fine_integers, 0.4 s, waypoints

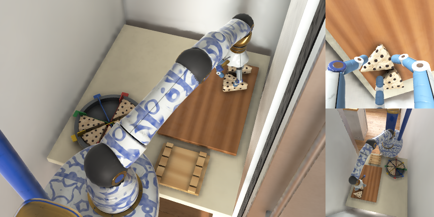R 644 -222 76, -2 1 -100, 84 54 -1, 56, tips 0 -36 147, 32 18 146, -31 18 146. Base. Camera -296 -298 1167, 54 21 -82, 32 -95 -3
64423,-22176,7577,-14920,-27462,31,5641,0,-3611,14669,3174,1791,14645,-3124,1800,14636,0,0,0

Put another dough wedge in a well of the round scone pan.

64630,-22265,7313,-14907,-27562,30,5609,0,-3575,14675,3179,1802,14639,-3129,1809,14630,-3,12,1
